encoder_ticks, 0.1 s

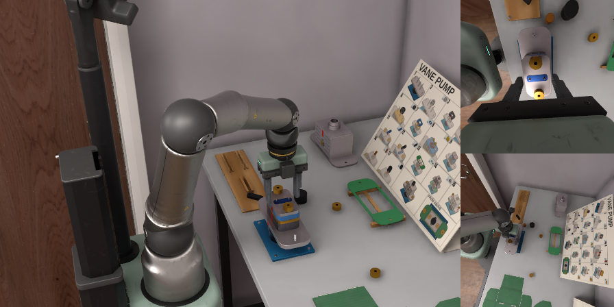R joints 88 26 115 133 -27 62 133, 335 64 995, 0 0 -100, 100 0 0, 60. Torso joints 461. Base. Camera -107 -1229 1993, 20 82 -54, 96 -27 -5
3049,2344,3358,3561,1740,2749,3565,60,461,0,0,2048

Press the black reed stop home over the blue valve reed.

3053,2364,3398,3531,1744,2802,3543,60,461,0,0,2048
